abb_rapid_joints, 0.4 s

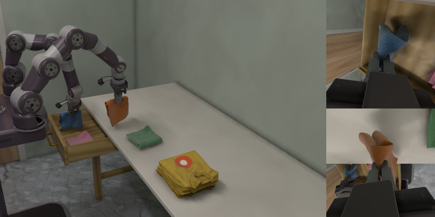R joints -12 37 1 94 22 43 -6, 513 -38 938, 7 28 -96, 3 -96 -28, 10. L joints -13 12 71 85 -62 40 73, 333 256 779, -2 59 -81, 2 -81 -59, 12. Torso joints 656. Base. Camera -76 -1563 1648, 45 79 -42, 88 -48 3
T_ROB_R: MoveAbsJ [-11.5,36.9,1.5,93.7,22.5,42.8,-5.7], vmax, fine, tool0;
T_ROB_R: g_MoveTo 10.1;
T_ROB_L: MoveAbsJ [-13.4,12.4,70.8,85.5,-61.8,40.5,72.8], vmax, fine, tool0;
T_ROB_L: g_MoveTo 12.0;
Set_torso [655.7];
Set_base [0.0,0.0,0.0];

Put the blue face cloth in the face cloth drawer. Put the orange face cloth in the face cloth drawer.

T_ROB_R: MoveAbsJ [-11.5,36.9,1.5,93.8,22.7,42.8,-6.0], vmax, fine, tool0;
T_ROB_R: g_MoveTo 5.3;
T_ROB_L: MoveAbsJ [-16.4,15.8,70.9,82.7,-60.0,40.5,74.2], vmax, fine, tool0;
T_ROB_L: g_MoveTo 7.1;
Set_base [0.2,0.0,0.0];
